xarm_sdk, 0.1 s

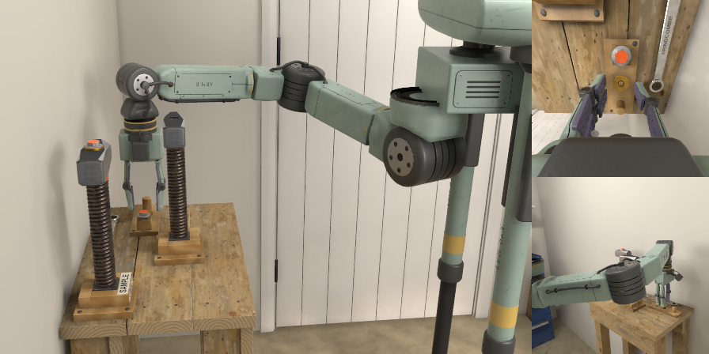R 753 -151 51, 0 0 -100, 99 10 0, 46. Base. Camera 538 1085 536, -3 -94 -33, -100 3 0
arm.set_servo_cartesian([752.8, -151.3, 50.9, -179.8, -0.1, 95.9])
arm.set_gripper_position(322)
base.move(0.0, 0.0, 0.0)

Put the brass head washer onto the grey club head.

arm.set_servo_cartesian([753.7, -149.9, 41.0, -179.8, -0.2, 95.9])
